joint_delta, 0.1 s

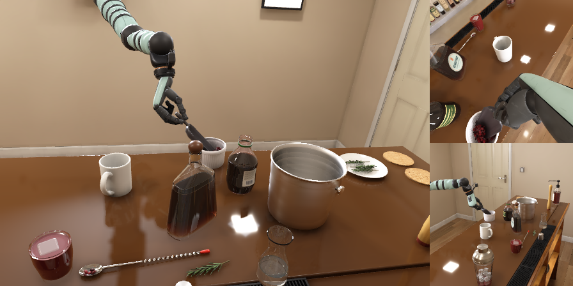R joints 34 66 37 20 -76 90, 654 -469 149, 73 11 -67, -45 -67 -60, 2, tips 15 37 124, 21 54 125, 5 52 125, -12 43 56, -28 40 51. Torso joints 597. Base. Camera 1078 -1254 537, -32 82 -46, 92 40 6

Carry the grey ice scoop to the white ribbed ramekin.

R508490517456491539498t505530486i498479490m500492496r500500499l500500500 B500500500
